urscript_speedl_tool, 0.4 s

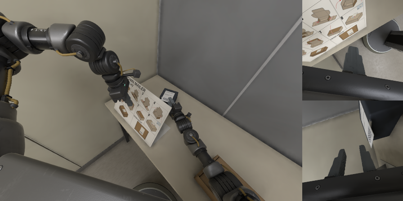R 129 597 533, -27 5 96, -3 100 -6, 30. L -98 403 346, 26 97 -1, -2 0 -100, 0. Base. Camera 1504, 0 74 67, 100 0 0

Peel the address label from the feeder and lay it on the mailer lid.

speedl(in_tool([0.007, 0.088, 0.052, 0.00, 0.03, -0.02]), a=5) # right
rq_move(186) # right
speedl(in_tool([0.000, 0.000, 0.000, 0.00, 0.00, 0.00]), a=5) # left
rq_move(255) # left
set_base([0.000, 0.000, 0.000])
